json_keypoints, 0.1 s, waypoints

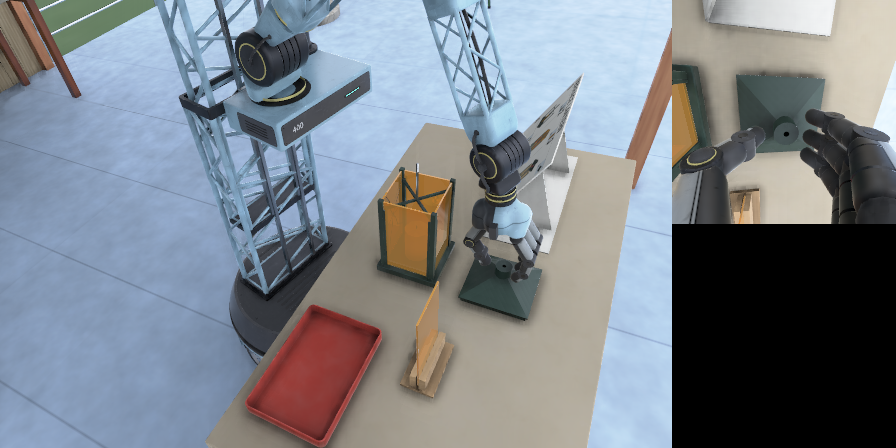R 707 13 90, 14 4 -99, 96 24 14, 50, tips 0 -38 175, 30 36 178, 0 36 178, -30 35 178. Camera 993 -726 927, -54 49 -68, 74 67 -10
{"arm": {"points": [690.4, 8.4, 208.3, 672.9, 4.4, 84.6, 740.4, 21.2, 94.5], "thumb": [0.0, -37.6, 175.5], "index": [30.3, 36.2, 178.2], "middle": [0.0, 36.0, 178.3], "ring": [-30.3, 35.3, 178.2]}}

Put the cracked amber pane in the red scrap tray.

{"arm": {"points": [690.2, 8.3, 226.0, 672.3, 4.2, 102.2, 740.1, 21.1, 112.0], "thumb": [0.0, -37.7, 175.4], "index": [30.3, 35.8, 177.5], "middle": [0.0, 35.6, 178.3], "ring": [-30.3, 35.0, 177.8]}}
